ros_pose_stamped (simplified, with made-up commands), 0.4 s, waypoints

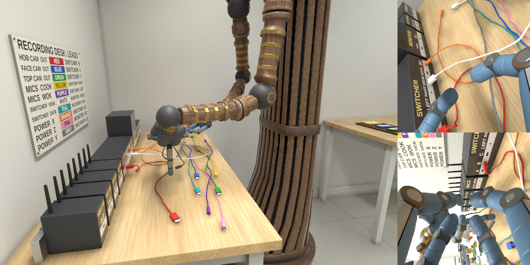R 438 -2 175, 85 50 -16, -46 56 -69, 31, tips 0 -26 179, 25 0 179, 0 25 179, -25 0 179. L 526 163 155, 1 -87 -49, -100 -1 0, 30, tips 0 25 163, 144 0 159, 0 -25 163, -152 0 151. Base. Camera 535 1170 436, -14 -96 -25, -99 15 -3
right_pose: {position: {x: 0.4383, y: -0.0023, z: 0.1753}, orientation: {x: -0.462, y: 0.604, z: -0.078, w: 0.645}}
right_gripper: {position: 0.0315}
right_thumb: {thumb_x: 0.0000, thumb_y: -0.0256, thumb_z: 0.1786}
right_index: {index_x: 0.0252, index_y: -0.0001, index_z: 0.1790}
right_middle: {middle_x: -0.0002, middle_y: 0.0254, middle_z: 0.1789}
right_ring: {ring_x: -0.0250, ring_y: 0.0003, ring_z: 0.1789}
left_pose: {position: {x: 0.5256, y: 0.1629, z: 0.1552}, orientation: {x: 0.612, y: -0.610, z: 0.358, w: 0.353}}
left_gripper: {position: 0.0303}
left_thumb: {thumb_x: 0.0000, thumb_y: 0.0251, thumb_z: 0.1626}
left_index: {index_x: 0.1444, index_y: -0.0002, index_z: 0.1591}
left_middle: {middle_x: 0.0002, middle_y: -0.0248, middle_z: 0.1628}
left_ring: {ring_x: -0.1523, ring_y: -0.0003, ring_z: 0.1511}
base: {forward: 0.0000, left: 0.0000, turn_left: 0.000}

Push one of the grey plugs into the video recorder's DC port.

right_pose: {position: {x: 0.4383, y: -0.0022, z: 0.1753}, orientation: {x: -0.462, y: 0.604, z: -0.078, w: 0.645}}
right_index: {index_x: 0.0246, index_y: 0.0006, index_z: 0.1789}
right_middle: {middle_x: 0.0000, middle_y: 0.0256, middle_z: 0.1792}
right_ring: {ring_x: -0.0252, ring_y: -0.0001, ring_z: 0.1786}
left_pose: {position: {x: 0.5342, y: 0.1718, z: 0.1633}, orientation: {x: 0.607, y: -0.541, z: 0.452, w: 0.366}}
left_gripper: {position: 0.0305}
left_thumb: {thumb_x: 0.0000, thumb_y: 0.0248, thumb_z: 0.1629}
left_index: {index_x: 0.1468, index_y: -0.0002, index_z: 0.1567}
left_middle: {middle_x: 0.0002, middle_y: -0.0249, middle_z: 0.1632}
left_ring: {ring_x: -0.1565, ring_y: 0.0007, ring_z: 0.1438}
